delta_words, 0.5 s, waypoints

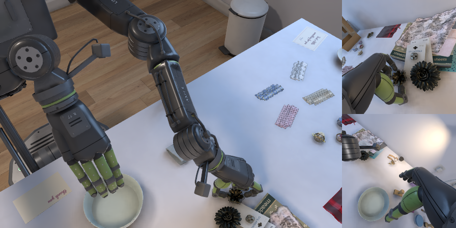R -137 506 287, 0 100 0, 61 0 -79, 96, tips 15 -12 123, 21 106 124, 4 106 125, -13 107 122, -28 104 102. L 158 732 312, 6 99 -14, -100 7 3, 27, tips 16 -18 107, 16 -75 107, 6 -45 63, -10 -42 56, -22 -41 51. Camera 1484, 0 78 62, 100 1 0

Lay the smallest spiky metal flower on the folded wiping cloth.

R away 1 L left 11 up 48 away 25 tipaway 1 cw 13 tipleft 1 close 15t500495499i501506499m500500500r500499500l500500500
